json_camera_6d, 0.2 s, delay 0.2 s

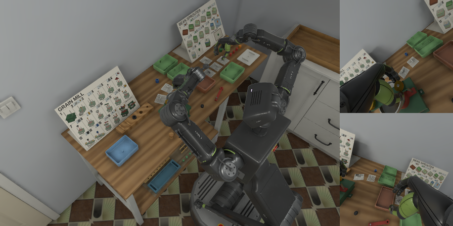R 281 -324 1426, -19 70 69, -62 -63 47, 33, tips 15 23 125, 24 71 125, 6 71 125, -10 41 66, -21 39 60. L 67 -134 1431, 1 59 81, 74 54 -40, 31, tips 16 -24 124, 23 -69 125, 6 -69 126, -10 -41 66, -22 -39 59. Base. Camera 1287, -1 -59 -81
{"right": {"position": [0.281, -0.324, 1.426], "rotation": [-0.763, 0.336, -0.552, -0.618, -0.630, 0.470], "gripper": 0.033, "thumb": [0.015, 0.023, 0.125], "index": [0.024, 0.071, 0.125], "middle": [0.006, 0.071, 0.125], "ring": [-0.010, 0.041, 0.066], "little": [-0.021, 0.039, 0.060]}, "left": {"position": [0.067, -0.134, 1.431], "rotation": [0.674, -0.601, 0.429, 0.739, 0.539, -0.405], "gripper": 0.031, "thumb": [0.016, -0.024, 0.124], "index": [0.023, -0.069, 0.125], "middle": [0.006, -0.069, 0.126], "ring": [-0.010, -0.041, 0.066], "little": [-0.022, -0.039, 0.059]}, "base": [0.000, 0.000, 0.000]}

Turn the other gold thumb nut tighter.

{"right": {"position": [0.281, -0.324, 1.426], "rotation": [-0.763, 0.336, -0.553, -0.618, -0.630, 0.470], "gripper": 0.033, "thumb": [0.015, 0.024, 0.125], "index": [0.024, 0.070, 0.126], "middle": [0.006, 0.071, 0.125], "ring": [-0.010, 0.041, 0.065], "little": [-0.021, 0.039, 0.060]}, "left": {"position": [0.067, -0.135, 1.431], "rotation": [0.674, -0.601, 0.429, 0.738, 0.540, -0.404], "gripper": 0.018, "thumb": [0.015, -0.029, 0.124], "index": [0.023, -0.061, 0.125], "middle": [0.006, -0.059, 0.126], "ring": [-0.010, -0.041, 0.065], "little": [-0.022, -0.040, 0.059]}, "base": [0.000, 0.000, 0.000]}
